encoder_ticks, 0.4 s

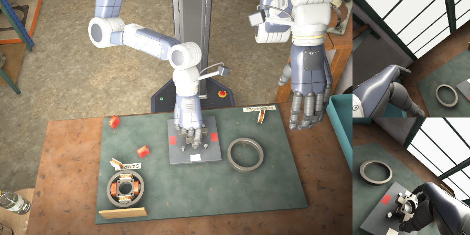R joints 26 30 -74 90 1 -74 51, 505 -50 880, 0 -1 -100, 100 0 0, 56, tips 15 -2 125, 15 94 126, 6 45 62, -10 43 56, -22 42 51. L joints -4 47 -3 94 -2 -104 5, 575 153 1107, 0 0 -100, -100 0 0, 96, tips 15 12 123, 21 -106 124, 4 -106 125, -13 -107 122, -28 -104 102. Torso joints 670. Camera 923 -97 1644, -53 0 -85, 7 100 -4
2349,2394,1210,3071,2056,1203,2631,56,15,-2,125,15,94,126,6,45,62,-10,43,56,-22,42,51,1998,2584,2019,3113,2022,866,2110,96,15,12,123,21,-106,124,4,-106,125,-13,-107,122,-28,-104,102,670

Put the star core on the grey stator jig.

2350,2386,1205,3060,2040,1217,2636,41,17,35,123,17,58,123,6,45,62,-10,43,56,-21,41,52,1998,2584,2019,3113,2022,866,2110,96,15,12,123,21,-106,124,4,-106,125,-13,-107,122,-28,-104,102,670
